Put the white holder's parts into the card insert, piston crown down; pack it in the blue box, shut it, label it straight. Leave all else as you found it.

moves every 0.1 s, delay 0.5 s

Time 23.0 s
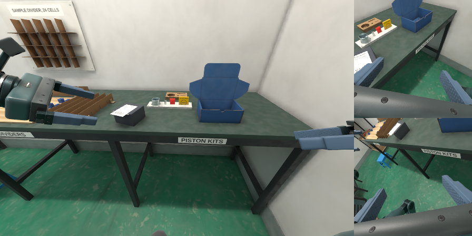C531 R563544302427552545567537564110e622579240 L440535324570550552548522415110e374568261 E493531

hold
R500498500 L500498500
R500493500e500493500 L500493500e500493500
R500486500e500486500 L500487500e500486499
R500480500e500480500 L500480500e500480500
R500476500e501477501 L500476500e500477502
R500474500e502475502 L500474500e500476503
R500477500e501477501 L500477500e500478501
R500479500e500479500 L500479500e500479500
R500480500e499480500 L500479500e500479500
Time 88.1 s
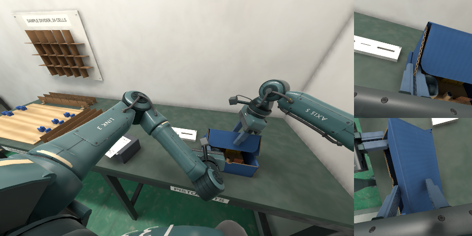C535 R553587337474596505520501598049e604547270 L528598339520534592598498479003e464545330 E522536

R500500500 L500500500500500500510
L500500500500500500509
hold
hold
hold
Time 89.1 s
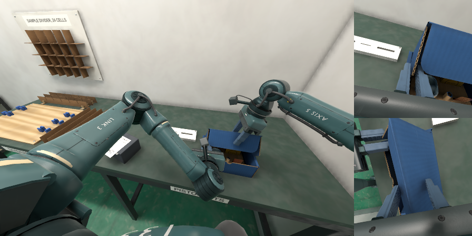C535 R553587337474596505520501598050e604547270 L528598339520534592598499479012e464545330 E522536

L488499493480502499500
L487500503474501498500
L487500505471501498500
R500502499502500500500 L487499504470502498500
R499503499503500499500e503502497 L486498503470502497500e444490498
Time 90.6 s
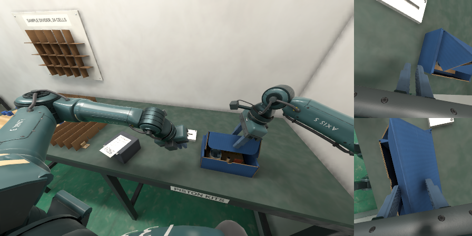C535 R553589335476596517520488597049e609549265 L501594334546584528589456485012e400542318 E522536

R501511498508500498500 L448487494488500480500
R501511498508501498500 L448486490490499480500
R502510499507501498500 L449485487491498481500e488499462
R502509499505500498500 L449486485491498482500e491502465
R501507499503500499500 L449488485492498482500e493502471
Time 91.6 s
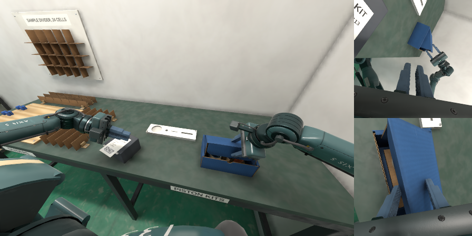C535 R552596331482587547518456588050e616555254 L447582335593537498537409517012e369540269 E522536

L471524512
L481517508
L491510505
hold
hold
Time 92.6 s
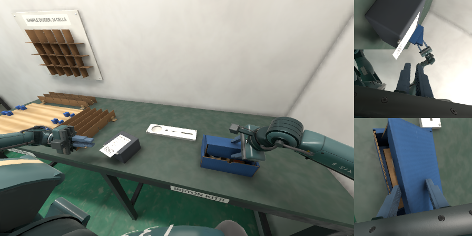C535 R552596331483586549518454587050e616555253 L409592337599516499516405526012e370542276 E522536

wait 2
R501503500499500500505 L500501500500500499515
R500503498497500501504 L500505500
R499502497494500502500 L500511500
R499504495489501503500 L500516500
R499505494484501504500 L499518500
R498506495481500505500 L499517500499501500500
R498507496479500505500 L500513501
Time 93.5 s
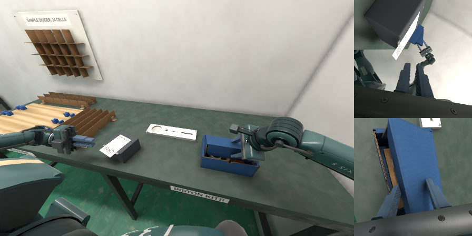C535 R552597331483586548517454587055e616555253 L410592337599516499516405526017e371542276 E522536

R498508497480500504500 L502508501
R498509497483500504500 L505503500
R499510498488499503500 L507501500
R499511498492499502500 L508501500e500497501
R499510499495500501500 L509502500
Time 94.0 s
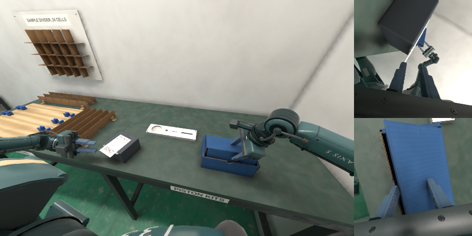C535 R552598329478593530520474595055e614554257 L409600337599515498515405527027e372544282 E522536

R499509500 L511502500
L511502500
L509501500
hold
hold
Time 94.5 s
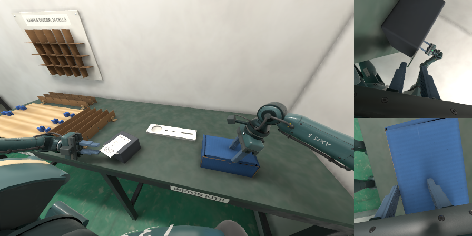C535 R551602328474596506520499598055e609555263 L412602337599515498515405527027e373544283 E522536

hold
hold
hold
hold
hold
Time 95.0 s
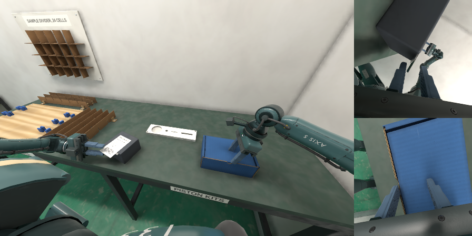C535 R551604328473596504521501598054e608556264 L417604337599515498515405527027e373544283 E522536

hold
R499503500
R499504500
R499505500
R499507500
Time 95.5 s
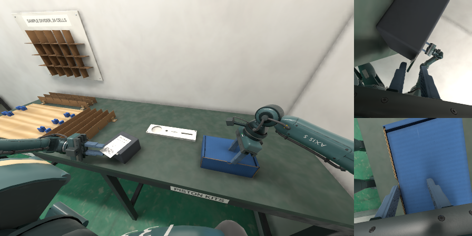C535 R551604328474596504521501598054e608556264 L416604337599515498515405527027e373544283 E522536

R500500500500500500500
hold
hold
hold
hold
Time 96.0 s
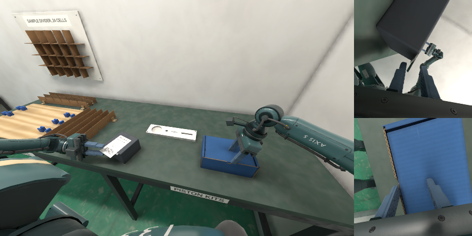C535 R551604328474596504521501598054e608556264 L416603337599515498515405527027e373544283 E522536

hold
hold
L500500500500500500474
R499501500
hold
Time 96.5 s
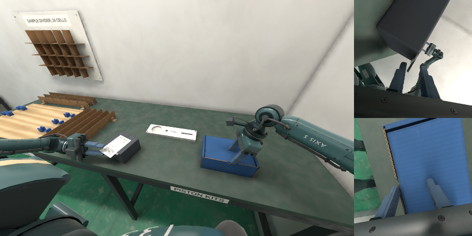C535 R551604328474596505521501598054e608556263 L416603337599515498515405527027e373544283 E522536

hold
hold
hold
R499499500 L499502499
R499494500 L497498495
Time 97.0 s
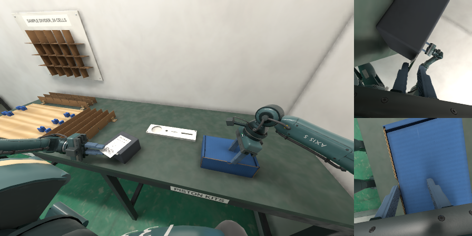C535 R551604328474596505521501598054e608556263 L416603337599515498515405527015e373544283 E522536

R501487501500500501500 L494493490
R505480503501502503500 L490487483
R511480507503505505500 L490483482
R519486513505509508500 L491481481
R524492517506512511500 L495481482
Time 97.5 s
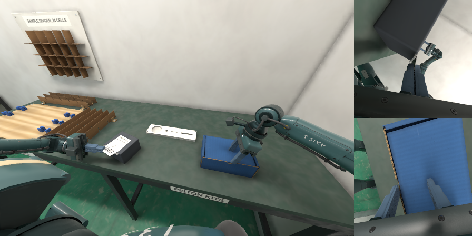C535 R551604328474596505521501598054e608556264 L416603337599515498515405527000e373544283 E522536

R527495518507514512500 L507482488500498500500
R527495518508514512500 L522485497500497500500
R525495517507512511500 L538491507500496500500
R522496516506510510500 L547497515500496500500
R516497512505508507500 L551499518500495500500e501505510
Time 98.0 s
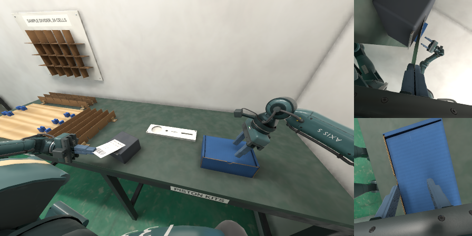C535 R555596331467594510527499596054e611554261 L412596329599515498515405527000e369541272 E522536

R510499507503505504500 L551499519500495500500e501507512
L551499519500495500500
L551499519500495500500
R500500500 L552499519500495500500
L552499519500495500500
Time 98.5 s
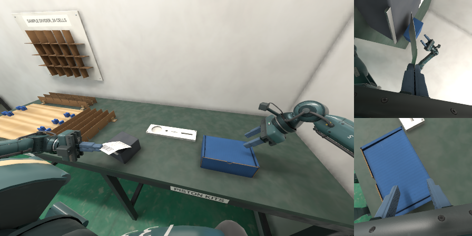C535 R569593340453583530549496587054e616558253 L426590329599516503514405528000e368539265 E522536

L551499519500495500500
L551499519500495500500
L552499517501495500500
L553499514501495500500
L553499510500495500500
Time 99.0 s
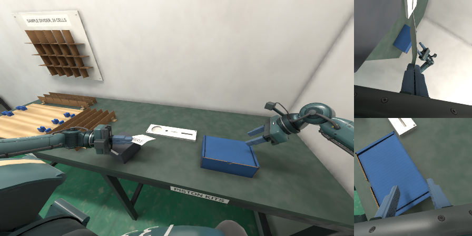C535 R571593342452581534553496585054e617558251 L453589339598516512512405529000e370542274 E522536

L552500506500496500500
L550500501500497500500
L547500498500498500500
L545500494500498500500
L542500492e520535513
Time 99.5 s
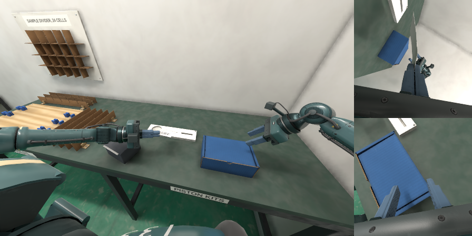C535 R571592342452581534553496585054e617558251 L481588347597515520509405530000e377544292 E522536

L535500490e517543503
L528500490e515548495
L523500492e516548490
L527499490e523550490
L534499486501499500500e532551491
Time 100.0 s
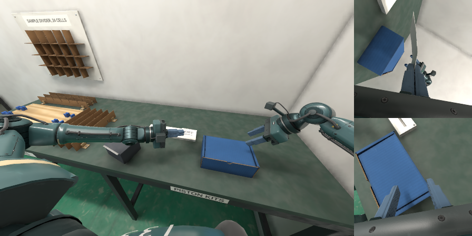C535 R571592342452581534553496585054e617558251 L507588347596515525507405530000e388553306 E522536

L539500484e539549492
L541499483500499500500e543542492
L538501483e542534492
L534503484e537527492
L524507486e526520491
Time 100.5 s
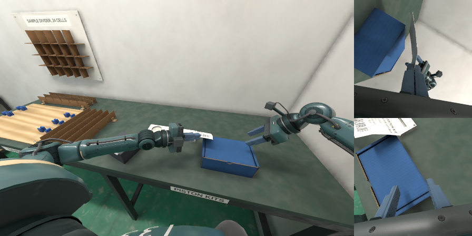C535 R571592342452581534553496585054e617558251 L521588342596516525507405531000e398577305 E522536

L513511489e513513490
L504513492
L500513494
L500510496
hold
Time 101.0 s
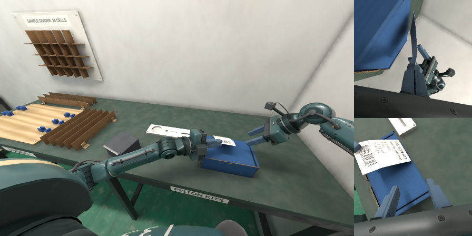C535 R571593342452581534553496585054e617558251 L543588333595516526507405531000e419598301 E522536

hold
hold
R499500501500500500485
R495502504 L501503500
R489504509 L502507499500499500500
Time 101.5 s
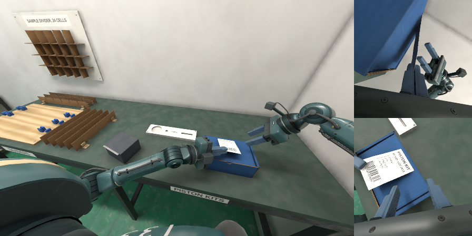C535 R571593342452581534553496585054e617558251 L546594329595516526507405531000e422602297 E522536

R480507517 L501509498
R473510522 L500509498
R472511523 L499509498
R477511519 L499508498
R486511512 L500505499
